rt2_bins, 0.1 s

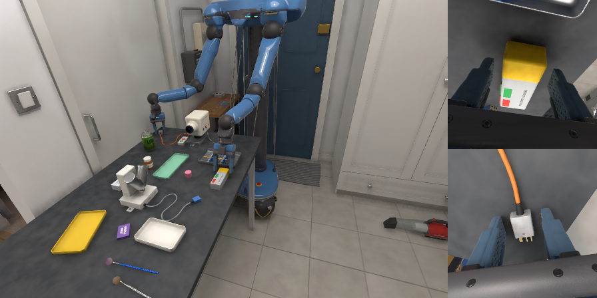R 556 -358 823, 0 0 -100, 77 -64 0, 47. L 696 307 840, 35 12 -93, -33 94 0, 70. Base. Camera 1387 906 1471, -66 -56 -49, -62 78 -6

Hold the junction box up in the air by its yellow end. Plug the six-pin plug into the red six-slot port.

0 128 128 127 128 128 128 128 128 128 127 128 128 128 65 128 128 128
